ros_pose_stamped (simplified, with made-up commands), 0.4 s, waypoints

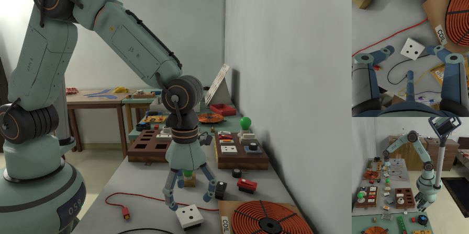R 458 -105 83, 0 0 -100, 42 -91 0, 77, tips 0 -47 147, 40 23 147, -40 23 147. Base. Camera 498 -531 416, -13 95 -29, 99 12 -5
pose: {position: {x: 0.4577, y: -0.1053, z: 0.0830}, orientation: {x: -0.977, y: -0.213, z: -0.001, w: 0.000}}
gripper: {position: 0.0770}
thumb: {thumb_x: 0.0000, thumb_y: -0.0468, thumb_z: 0.1469}
index: {index_x: 0.0402, index_y: 0.0230, index_z: 0.1468}
middle: {middle_x: -0.0402, middle_y: 0.0230, middle_z: 0.1468}
base: {forward: 0.0000, left: 0.0000, turn_left: 0.000}

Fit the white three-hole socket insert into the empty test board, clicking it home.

pose: {position: {x: 0.4602, y: -0.1081, z: 0.0330}, orientation: {x: -0.976, y: -0.218, z: 0.000, w: 0.002}}
gripper: {position: 0.0774}
thumb: {thumb_x: 0.0000, thumb_y: -0.0469, thumb_z: 0.1470}
index: {index_x: 0.0405, index_y: 0.0236, index_z: 0.1470}
middle: {middle_x: -0.0405, middle_y: 0.0236, middle_z: 0.1471}
base: {forward: -0.0001, left: 0.0000, turn_left: 0.000}
